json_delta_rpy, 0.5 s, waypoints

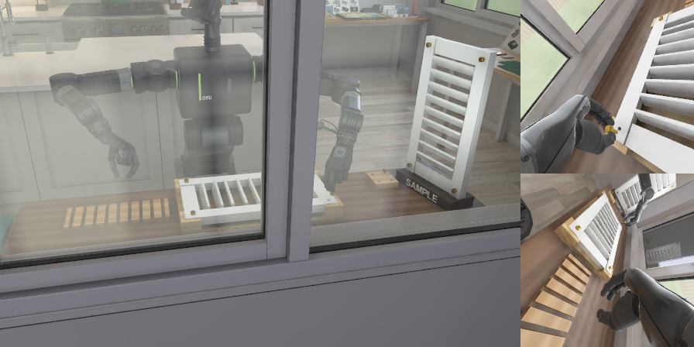R 457 -382 941, 41 -10 -91, 23 97 0, 23, tips 15 28 125, 24 65 125, 6 66 126, -10 40 66, -22 39 59. L 602 275 884, 0 0 -100, -75 66 0, 9, tips 15 -35 124, 23 -59 125, 7 -58 125, -10 -42 58, -22 -41 52. Base. Camera 1936 -357 1653, -86 25 -45, 27 96 1

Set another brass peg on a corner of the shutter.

{"right": {"position": {"x": -0.1, "y": 0.2, "z": 0.2}, "rotation": {"roll": 0.0, "pitch": -0.1, "yaw": 0.0}, "thumb": {"thumb_x": -0.7, "thumb_y": -0.6, "thumb_z": 0.0}, "index": {"index_x": 0.0, "index_y": 0.5, "index_z": -0.1}, "middle": {"middle_x": 0.0, "middle_y": 0.2, "middle_z": 0.1}, "ring": {"ring_x": 0.0, "ring_y": -0.1, "ring_z": 0.0}, "little": {"little_x": 0.6, "little_y": 0.2, "little_z": -0.7}}, "left": {"position": {"x": 5.0, "y": -11.1, "z": -9.5}, "rotation": {"roll": -0.2, "pitch": 0.1, "yaw": -1.5}, "grip": 0.00, "thumb": {"thumb_x": -0.4, "thumb_y": -6.1, "thumb_z": -1.8}, "index": {"index_x": -0.2, "index_y": 2.5, "index_z": -0.4}, "middle": {"middle_x": -0.1, "middle_y": 3.4, "middle_z": -1.3}, "ring": {"ring_x": -0.2, "ring_y": 0.5, "ring_z": 0.3}, "little": {"little_x": 0.3, "little_y": 0.0, "little_z": -0.1}}}
